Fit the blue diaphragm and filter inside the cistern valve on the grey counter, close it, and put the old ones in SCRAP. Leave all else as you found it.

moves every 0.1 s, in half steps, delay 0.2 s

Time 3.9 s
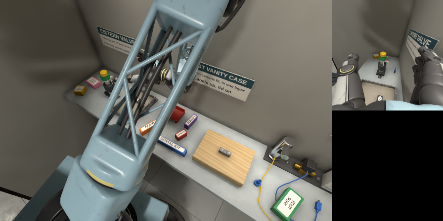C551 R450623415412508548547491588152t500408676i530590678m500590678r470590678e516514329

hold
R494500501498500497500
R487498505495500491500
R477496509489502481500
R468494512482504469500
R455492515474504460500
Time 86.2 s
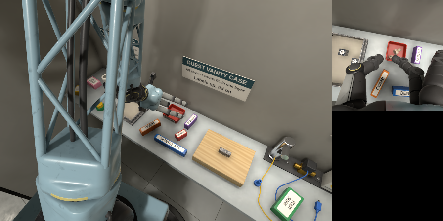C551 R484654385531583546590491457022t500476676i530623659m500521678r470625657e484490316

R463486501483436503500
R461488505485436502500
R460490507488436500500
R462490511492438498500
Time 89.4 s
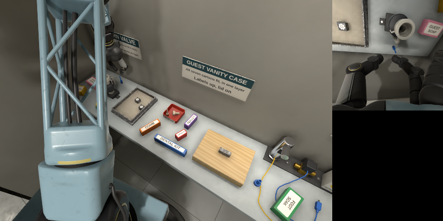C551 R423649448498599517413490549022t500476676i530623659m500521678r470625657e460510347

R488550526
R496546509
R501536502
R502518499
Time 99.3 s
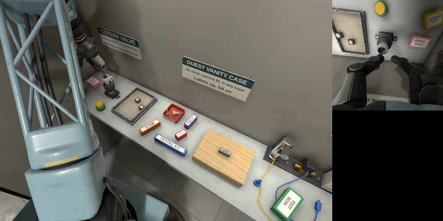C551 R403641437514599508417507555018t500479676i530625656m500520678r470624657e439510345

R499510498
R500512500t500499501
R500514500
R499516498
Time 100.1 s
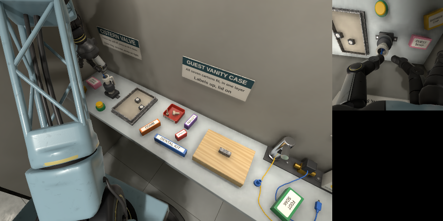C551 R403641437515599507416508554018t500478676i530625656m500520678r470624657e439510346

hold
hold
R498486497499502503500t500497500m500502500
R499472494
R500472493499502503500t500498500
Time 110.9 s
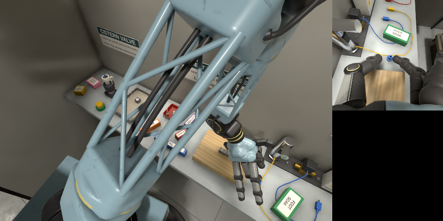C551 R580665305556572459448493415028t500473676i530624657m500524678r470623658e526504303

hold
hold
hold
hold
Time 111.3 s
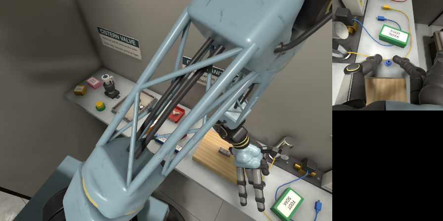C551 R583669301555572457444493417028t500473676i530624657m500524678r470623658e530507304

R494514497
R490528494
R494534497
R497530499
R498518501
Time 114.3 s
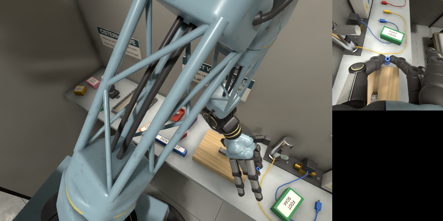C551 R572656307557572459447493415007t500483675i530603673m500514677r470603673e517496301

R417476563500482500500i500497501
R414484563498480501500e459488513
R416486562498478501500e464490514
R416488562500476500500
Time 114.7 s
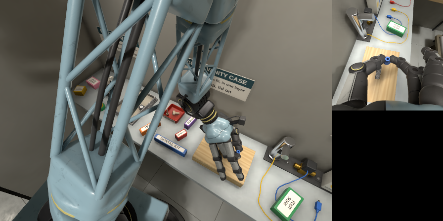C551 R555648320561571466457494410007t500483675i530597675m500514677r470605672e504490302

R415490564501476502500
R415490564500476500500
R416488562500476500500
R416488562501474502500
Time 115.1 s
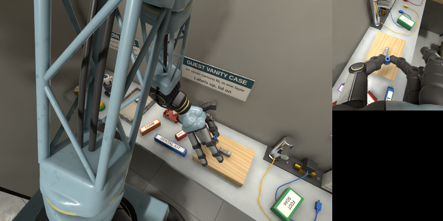C551 R536645334566572477474493404007t500483675i530595676m500514677r470605672e495488306

R416488562501474502500
R416488562500476500500
R417490563500476500500e476504519
R417490563501474502500
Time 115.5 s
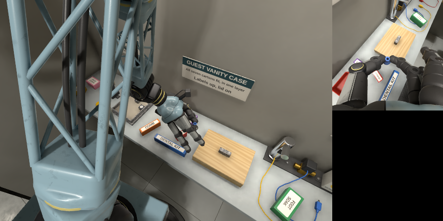C551 R518642348569571490493494400007t500483675i530595676m500514677r470605672e486487310

R418488562501474502500
R416488562500474500500
R417488563500476500500
R417488563501476502500
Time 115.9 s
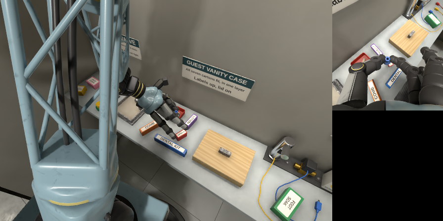C551 R499640362570572504512494401007t500483675i530595676m500514677r470605672e480488313

R416488562501474502500
R416488562500474500500e482510525
R417488563500474500500
R419490564503474501500
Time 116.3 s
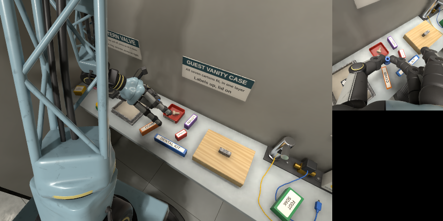C551 R481637376568572516530493405007t500483675i530595676m500514677r470605672e474489318

R418488562503474501500
R416488562500474500500
R416488562500474500500
R418488562501476502500
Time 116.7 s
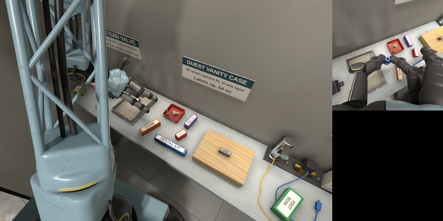C551 R462635390564572529548493412007t500483675i530595676m500514677r470605672e470492324

R418488562501476502500e486518527
R418488562503476501500e486520531
R417490563503478501500
R418490565501482502500
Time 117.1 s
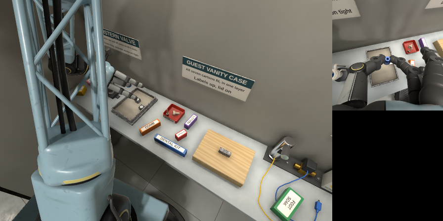C551 R444632404557572540563493422007t500483675i530595676m500514677r470605672e465496330

R418492565501484502500
R417494563503486501500
R418498562503488501500
R427506557500490500500
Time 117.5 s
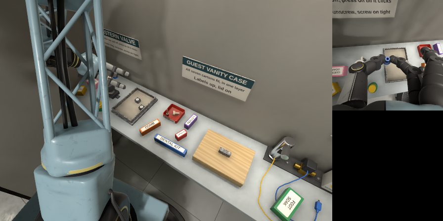C551 R425630418551572547573493432007t500483675i530595676m500514677r470605672e460501338

R440514547500494500500
R462522530503496501500
R484524512
R499516503
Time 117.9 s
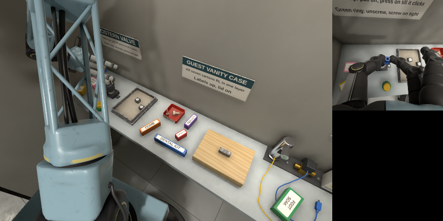C551 R409632430548572550577493437007t500483675i530595676m500514677r470605672e453510347

hold
hold
hold
R499512498
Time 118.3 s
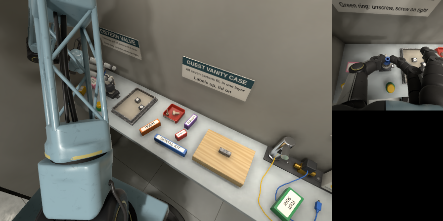C551 R407635432547571552578494437007t500483675i530595676m500514677r470605672e451512349

R500522496
R501528497
R499524498
R499520498
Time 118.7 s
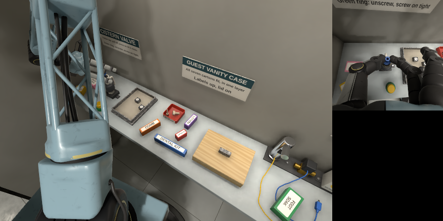C551 R407638432547571552578494437007t500483675i530595676m500514677r470605672e451513350

R500514500
hold
hold
hold
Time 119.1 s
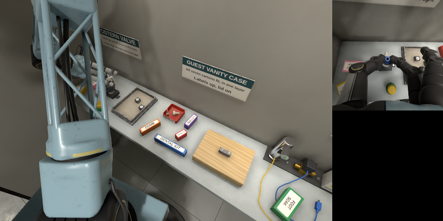C551 R407642432547571552578494437007t500483675i530595676m500514677r470605672e450516353

R502502499t500513494i500502499m500482492r500504497
R502506499498500501500t500519491m500473486
R499510498t500519491i500501500m500472486r500503498e505510509
R499510498i500499500
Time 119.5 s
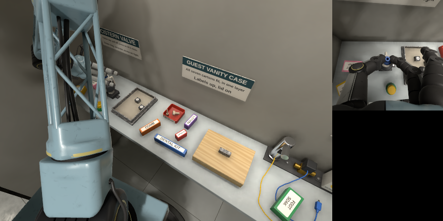C551 R407642431547571552578494437006t500484675i530596676m500513677r470605672e450516353

R500512500
R499512498
R500510500
hold
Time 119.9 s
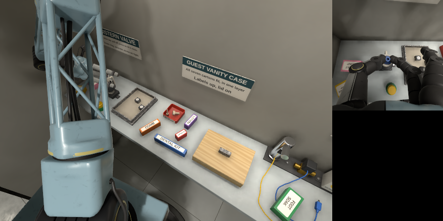C551 R407644431547572551578494437005t500485675i530595676m500513677r470606672e450518354

hold
hold
Rt500509496m500485494r500501499
R500500500t500499500m500499500r500501500
Rm500501500r500501500
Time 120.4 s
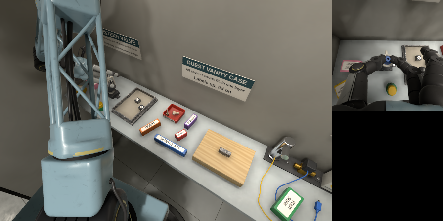C551 R407645432547572551578494437006t500485675i530595676m500513677r470606672e450518354

hold
Rt500499500
Ri500502499m500501500r500501499
Rt500495500i500504498m500505500r500503498
Rt500492500i500516492m500507500r500511492
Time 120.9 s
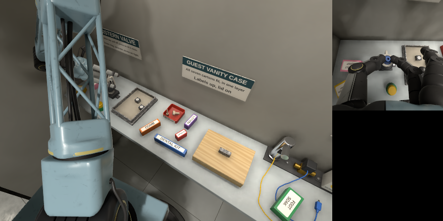C551 R407645432547572551578494438010t500483675i530595676m500516677r470605672e450518354

Rt500493501i500520489r500511493
R502496499t500496501i500516490r500515488
R501482497i500514490r500511491
R501468497i500510492r500510492
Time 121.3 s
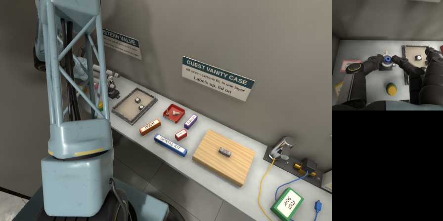C551 R407645432547572551578494438022t500477675i530609669m500522678r470610669e450518354

R509466492i500507494r500506495
R518476487i500503497
R524490481i500502498
R522500482r500501499
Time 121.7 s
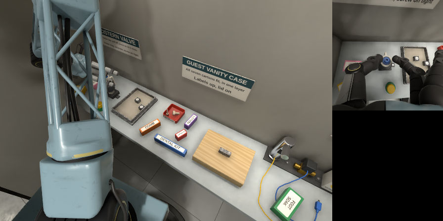C551 R407640431547572551578494438024t500475676i530622659m500523678r470623658e452514351

R513504487
hold
hold
Rt500501500
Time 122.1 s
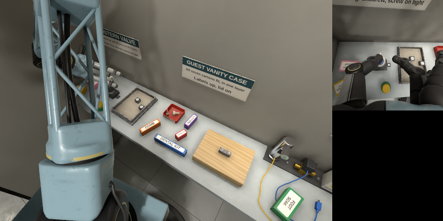C551 R412639427547572551578494438025t500475676i530624657m500523678r470624657e454511349

R502502499
R502506499
R501508502499500498500
R501512502t500501500
R500512500
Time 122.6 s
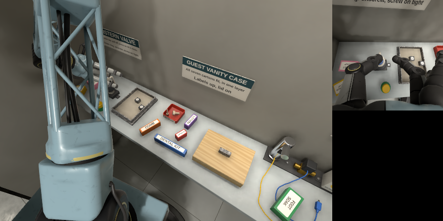C551 R412639427547572551578494437025t500475676i530624657m500523678r470624657e454512349

R502512499t500501500
R501512502
R501512502
R502512499
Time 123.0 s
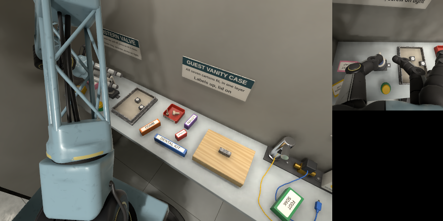C551 R412641428547572551578494437024t500475676i530624657m500523678r470624657e453513350

R502516499
R502518499
R502500499497500499500
Rt500499500
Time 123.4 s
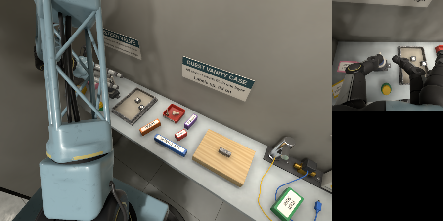C551 R412642428547571552578495437023t500476676i530624657m500523678r470624657e453513351

hold
hold
hold
hold
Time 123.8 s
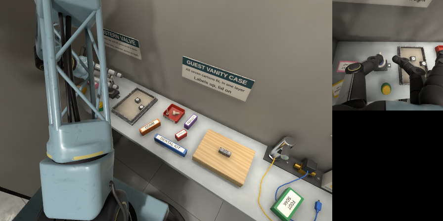C551 R412641428547572552578494437024t500476675i530624657m500523678r470624657e453513350

R501494497499498498500t500495501m500504501
R502486496497492499500t500491501m500507501
R502482492498482501500t500487500m500510500
R503484489498468504500t500488500m500511500
R504486486495454503500t500489500m500512500
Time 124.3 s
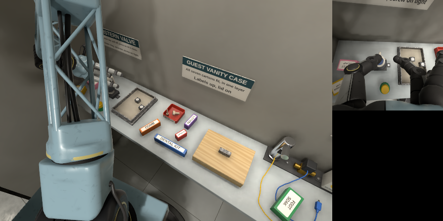C551 R412640428545572553580493441033t500470676i530624657m500527678r470624657e454512349

R505488481493444504500t500492500m500509500
R506490475491438505500m500506500
R507492473490436503500
R507492473489436502500
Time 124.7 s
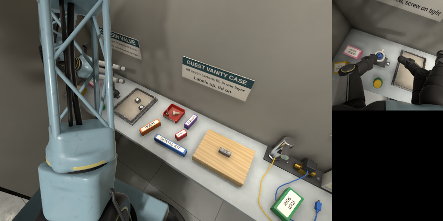C551 R412637424523575562596493473058t500459676i530624657m500540678r470624657e463503340

R506494471489436502500
R507494468491436501500
R505494469491440501500e536478455
R502496480494458501500e518486471
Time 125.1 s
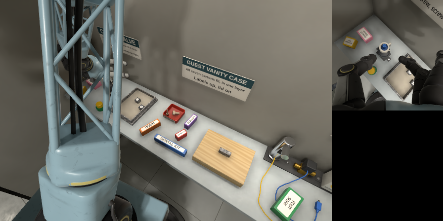C551 R413636418493580560598493521061t500457676i530624657m500541678r470624657e475495328

R501498490496478500500e502490485
R501502495497488499500e495494491
R501500495498490501500
R501500495498490501500
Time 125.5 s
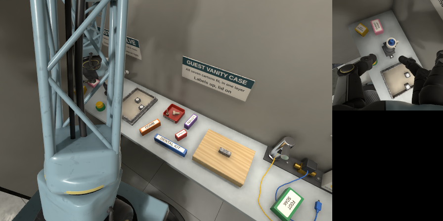C551 R413636414478582552588494546061t500457676i530624657m500541678r470624657e480492321

R501500495499488498500
R500500496499488498500
R500500496497490499500
R501500495497490499500
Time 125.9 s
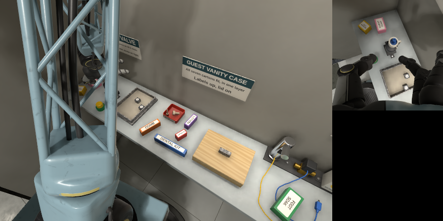C551 R413636413474583550584494554061t500457676i530624657m500541678r470624657e478490319

R499500494499488498500e456486489
R500502493499490498500e449486488
R500498493499484498500
R498498485496472498500
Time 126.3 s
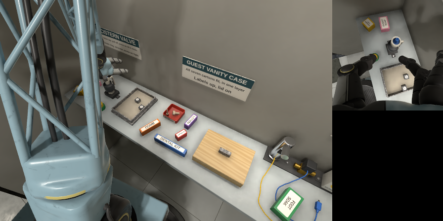C551 R413636412470583546580495560061t500457676i530624657m500541678r470624657e470488317

R500498481495464496500
R503500477495456496500
R501502474494448494500
R499502475493442492500
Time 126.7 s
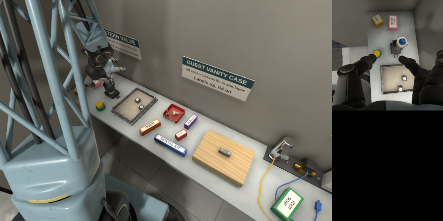C551 R412635409463585537564495577061t500457676i530624657m500541678r470624657e459485314

R495502475495438491500
R494502478497436490500
R493502483497436490500
R490504487498438492500
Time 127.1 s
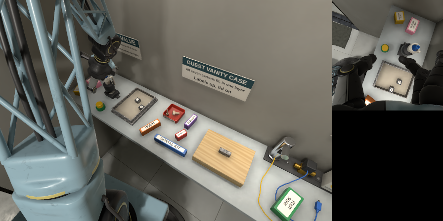C551 R411636402456588515524495597061t500457676i530624657m500541678r470624657e458487317

R488504491499438491500
R487504494499438491500
R483506499501438490500
R481510504502438492500
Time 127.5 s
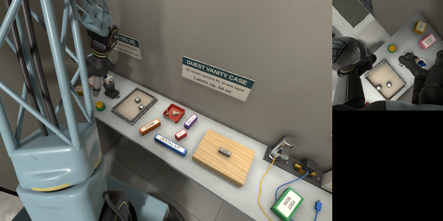C551 R409636399460591494476496597061t500457676i530624657m500541678r470624657e457490323

R481512504505438492500
R480514505505438492500
R480516509505438492500
R479520512506438494500
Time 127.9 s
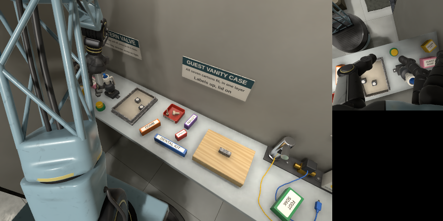C551 R406639399472594480434496575061t500457676i530624657m500541678r470624657e454495331

R479524512509438495500
R481526511509440495500e469524523
R483526510509438495500e468522521
R485528509510438497500
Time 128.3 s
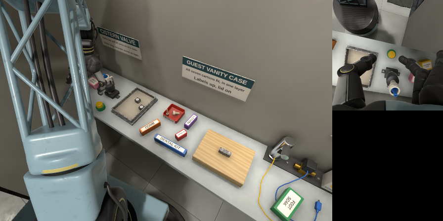C551 R402643402487596475407497536061t500457676i530624657m500541678r470624657e449501338

R487528510511438498500
R491530508509438499500
R491532505510438501500
R490532503511438503500
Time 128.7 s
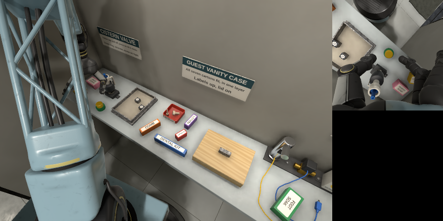C551 R399650404500598479401498489061t500457676i530624657m500541678r470624657e444506343

R494530501509440504500
R495530503509438504500
R498530504509438504500
R497528499508438505500
